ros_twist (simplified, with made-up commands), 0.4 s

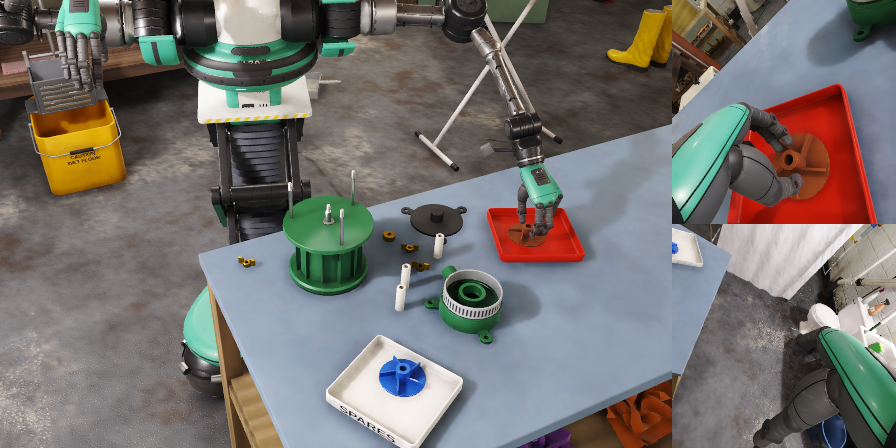R 362 -282 1239, 0 0 -100, 100 0 0, 96, tips 15 -12 123, 21 106 124, 4 106 125, -13 107 122, -28 104 102. L 448 592 854, 0 0 -100, -97 -26 0, 34, tips 15 -22 124, 23 -72 126, 6 -71 125, -10 -41 63, -22 -39 56. Base. Camera 1574 -8 1782, -78 11 -61, 13 99 1

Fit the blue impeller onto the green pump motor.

right_twist: {linear: {x: 0.000, y: 0.000, z: 0.000}, angular: {x: 0.00, y: 0.00, z: 0.00}}
right_gripper: {position: 0.096}
right_thumb: {thumb_x: 0.000, thumb_y: 0.000, thumb_z: 0.000}
right_index: {index_x: 0.000, index_y: 0.000, index_z: 0.000}
right_middle: {middle_x: 0.000, middle_y: 0.000, middle_z: 0.000}
right_ring: {ring_x: 0.000, ring_y: 0.000, ring_z: 0.000}
right_little: {little_x: 0.000, little_y: 0.000, little_z: 0.000}
left_twist: {linear: {x: 0.006, y: -0.005, z: 0.046}, angular: {x: 0.00, y: 0.00, z: -0.01}}
left_gripper: {position: 0.034}
left_thumb: {thumb_x: 0.000, thumb_y: 0.000, thumb_z: 0.000}
left_index: {index_x: 0.000, index_y: 0.000, index_z: 0.000}
left_middle: {middle_x: 0.000, middle_y: 0.000, middle_z: 0.000}
left_ring: {ring_x: 0.000, ring_y: 0.000, ring_z: 0.006}
left_little: {little_x: 0.001, little_y: 0.001, little_z: 0.005}
cmd_vel: {linear: {x: 0.000, y: 0.000}, angular: {z: 0.000}}
